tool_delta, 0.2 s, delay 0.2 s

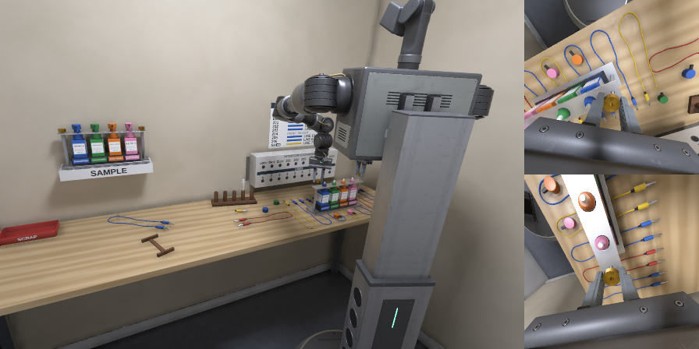R 581 492 1512, 0 100 0, -38 0 93, 27. L 316 493 1374, 0 100 0, -98 0 18, 26. Base. Camera 1477, 2 33 94, 100 -5 0

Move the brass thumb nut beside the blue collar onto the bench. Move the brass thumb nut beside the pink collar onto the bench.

R500499499500500500473 L501500498500500500474 B500500500
